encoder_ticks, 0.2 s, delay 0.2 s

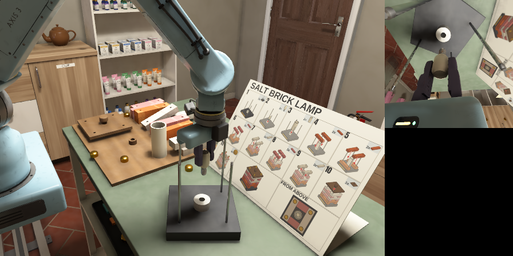R joints 40 35 10 107 -21 44 48, 479 -267 174, 1 -1 -100, 99 12 1, 25. Torso joints 574. Base. Camera 119 -720 544, 51 73 -46, 83 -56 2
2502,2449,2164,3262,1805,2553,2590,25,574,0,0,2048

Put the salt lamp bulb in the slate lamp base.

2502,2463,2162,3266,1806,2532,2588,19,574,0,0,2048
